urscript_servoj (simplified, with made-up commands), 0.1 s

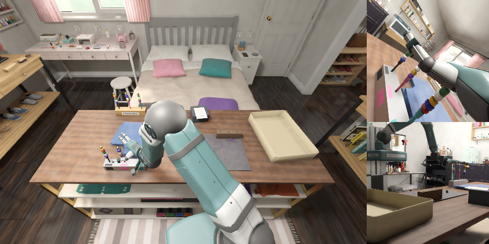R joints -36 48 117 -49 1, 521 369 952, 38 28 -88, 71 52 47, 90, tips 117 43 38, 27 142 98, 4 153 102. Torso joints 725. Base. Head -8 47. Camera -7 162 1680, 69 -10 -71, -14 -99 0
servoj([-0.6343, 0.8431, 2.0345, -0.8567, 0.0096])
rq_move(16)
set_thumb([0.117, 0.043, 0.038])
set_index([0.027, 0.142, 0.098])
set_middle([0.004, 0.153, 0.102])
set_torso([0.725])
set_base([0.000, 0.000, 0.0000])
set_head([-0.1403, 0.8121])

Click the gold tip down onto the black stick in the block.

servoj([-0.6344, 0.8506, 2.0308, -0.8598, 0.0091])
rq_move(17)
set_thumb([0.118, 0.043, 0.038])
set_base([0.000, 0.000, 0.0001])
